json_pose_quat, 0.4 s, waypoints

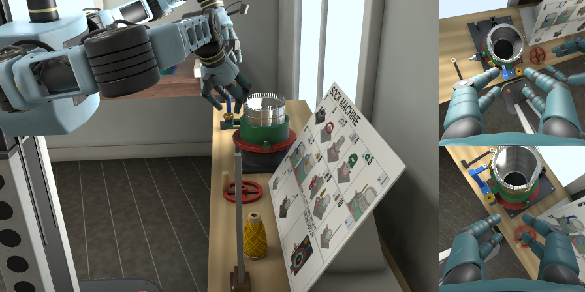R 463 -4 974, 26 39 -88, 84 -55 0, 33, tips 19 -24 131, 19 24 131, -19 24 131, -19 -25 131. L 465 146 1040, 27 -28 -92, -29 -93 20, 38, tips 19 27 131, 19 -27 131, -19 -27 131, -19 27 131. Base. Camera 446 -1002 1321, -2 91 -42, 100 0 -4
{"right": {"position": [0.463, -0.004, 0.974], "rotation": [0.113, -0.854, -0.461, -0.213], "gripper": 0.033, "thumb": [0.019, -0.024, 0.131], "index": [0.019, 0.024, 0.131], "middle": [-0.019, 0.024, 0.131], "ring": [-0.019, -0.025, 0.131]}, "left": {"position": [0.465, 0.146, 1.040], "rotation": [0.125, 0.971, -0.131, 0.155], "gripper": 0.038, "thumb": [0.019, 0.027, 0.131], "index": [0.019, -0.027, 0.131], "middle": [-0.019, -0.027, 0.131], "ring": [-0.019, 0.027, 0.131]}, "base": [0.000, 0.000, 0.000]}

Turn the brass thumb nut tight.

{"right": {"position": [0.448, 0.077, 0.929], "rotation": [0.107, -0.848, -0.485, -0.186], "middle": [-0.019, 0.025, 0.131]}, "left": {"position": [0.485, 0.192, 1.012], "rotation": [0.160, 0.868, -0.372, 0.288]}}
